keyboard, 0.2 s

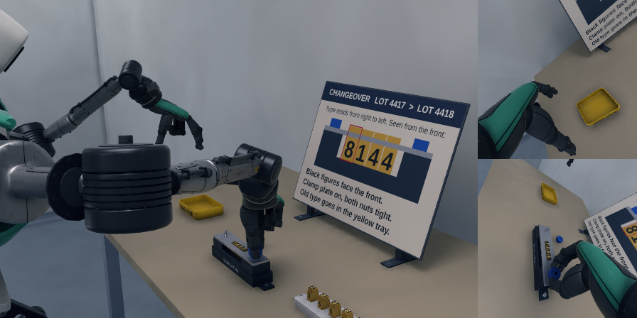R 15 444 978, 1 100 1, 6 -1 100, 18, tips 14 30 124, 24 63 125, 6 63 125, -10 41 56, -22 41 51. L -167 353 1398, 0 100 0, -88 0 -48, 96, tips 15 12 123, 23 -106 124, 6 -106 125, -10 -40 66, -21 -39 60. Base. Camera 511, -1 27 96, 100 4 0

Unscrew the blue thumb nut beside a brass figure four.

R> d1 s1 k1 q21 l1 x15 index 0 0 1 ring 0 2 0
